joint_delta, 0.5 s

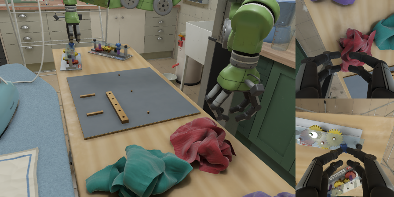R joints 21 46 39 16 45 -127 111, 643 -407 101, 0 0 -100, 7 -100 0, 8, tips 18 -12 146, 18 12 146, -18 12 147, -18 -12 147. L joints 49 -5 91 30 114 155 -134, 378 534 125, 0 0 -100, 95 -32 0, 17, tips 18 16 131, 18 -16 131, -18 -16 130, -18 16 130. Torso joints 693. Base. Camera 787 893 454, -37 -79 -49, -91 40 4

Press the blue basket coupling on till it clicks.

R500497479507485523487505t500498501i500503500m500501500r500499500 L497503498499499500502501t500500500i500500500m500500500r500500500
